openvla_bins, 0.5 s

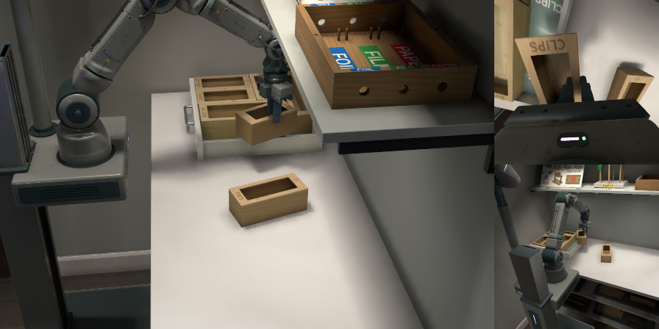R 79 -139 1917, -1 85 53, 56 45 -70, 14. Base. Camera 1081, 0 -84 -54

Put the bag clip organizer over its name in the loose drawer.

164 99 174 128 188 165 0 128 128 128
